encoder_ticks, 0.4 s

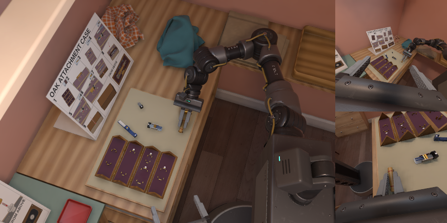R joints 35 79 -42 115 -56 23 -134, 408 -352 32, 13 71 -70, 98 -18 0, 13. L joints 125 56 -76 144 -42 1 -44, 387 90 409, 42 -83 -37, -90 -42 -8, 110. Torso joints 632. Camera 381 379 1461, 6 -48 -88, -99 -15 2
2447,2952,1567,3360,1410,2313,519,13,3473,2680,1183,3684,1574,2057,1543,110,632

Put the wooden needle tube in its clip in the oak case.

2541,2913,1599,3369,1313,2321,588,0,3471,2680,1182,3683,1575,2057,1541,110,632
